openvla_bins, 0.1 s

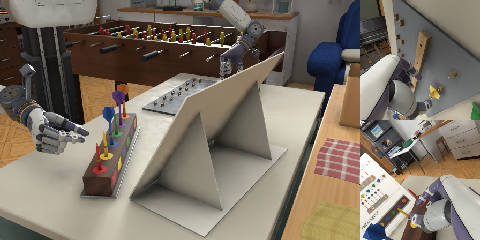R -228 36 785, 96 26 8, -4 40 -92, 7, tips 15 31 124, 15 63 126, 7 43 74, -10 40 66, -22 39 59. L 203 -167 1369, -6 86 -51, 88 -19 -43, 28, tips 16 -17 124, 15 -76 125, 7 -43 74, -10 -40 66, -21 -40 59. Base. Camera 448, 0 -92 -40

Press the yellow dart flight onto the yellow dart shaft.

128 128 128 128 128 128 21 128 128 128 128 128 128 128 128 128 128 128 128 128 128 128 128 129 127 128 128 128 74 128 128 128 128 128 128 128 128 128 128 128 128 128 128 128 128 128 128
